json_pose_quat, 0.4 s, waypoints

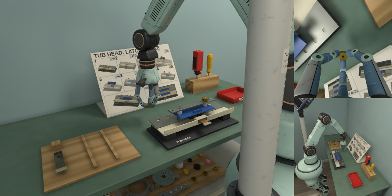R 430 140 85, -1 0 -100, 95 31 -1, 19, tips 0 -17 146, 16 8 147, -15 9 146. Base. Camera -227 493 422, 82 -43 -39, -48 -88 -4
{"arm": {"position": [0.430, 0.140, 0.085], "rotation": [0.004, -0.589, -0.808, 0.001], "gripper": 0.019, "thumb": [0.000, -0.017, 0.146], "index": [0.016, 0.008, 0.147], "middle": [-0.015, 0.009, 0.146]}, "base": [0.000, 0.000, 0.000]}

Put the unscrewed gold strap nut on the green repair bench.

{"arm": {"position": [0.431, 0.140, 0.037], "rotation": [0.002, -0.708, -0.706, -0.001], "gripper": 0.005, "thumb": [0.000, -0.005, 0.141], "index": [-0.002, -0.003, 0.137], "middle": [-0.002, 0.003, 0.139]}}
